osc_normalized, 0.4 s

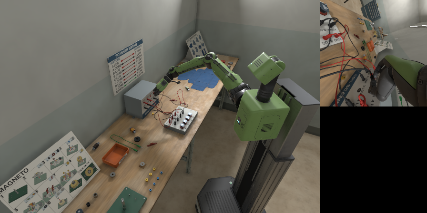R 529 -552 178, 53 -24 -81, 52 85 9, 1, tips 18 35 106, 19 56 108, 6 45 63, -10 44 56. Base. Camera 645 751 1059, -9 -79 -61, -99 12 -1

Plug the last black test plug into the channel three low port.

[-0.004, -0.002, -0.245, 0.000, 0.000, 0.000, 1.00, 0.000, 0.000, 0.000, 0.000, 0.000, 0.000, 0.000, 0.000, 0.000, 0.000, 0.000, 0.000, 0.000, 0.000, 0.000]
